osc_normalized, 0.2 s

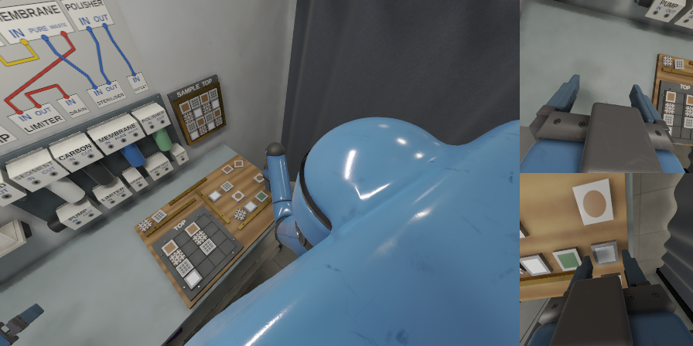R 414 -506 54, 0 0 -100, -1 -100 0, 56. L 491 330 267, 60 0 -80, 0 -100 0, 94. Base. Camera 82 -56 820, 43 -46 -77, -73 -68 0

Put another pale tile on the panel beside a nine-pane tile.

[0.001, 0.008, -0.071, 0.000, 0.000, 0.000, -0.19, 0.000, 0.000, 0.000, 0.000, 0.000, 0.000, -1.00, 0.000, 0.000, 0.000]
